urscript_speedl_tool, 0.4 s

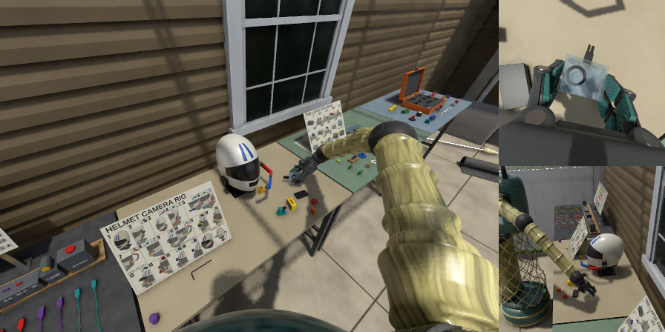R 277 811 864, -53 84 10, 4 -9 99, 66. Base. Head -15 40. Camera 1684, 0 64 76, 100 0 0

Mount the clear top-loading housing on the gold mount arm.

speedl(in_tool([0.145, -0.079, -0.103, -0.43, 0.00, -1.19]), a=5)
rq_move(123)
set_base([0.000, 0.000, 0.000])
set_head([0.00, 0.00])
